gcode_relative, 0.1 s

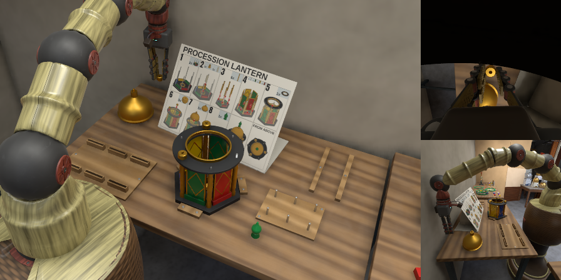R 772 348 105, 1 0 -100, 32 -95 0, 23. Base. Camera -234 -559 929, 64 42 -65, 58 -81 4

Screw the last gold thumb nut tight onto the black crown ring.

G91 G1 X0.0 Y-0.7 Z26.6 A0.2 B0.1 C0.5 S14.8
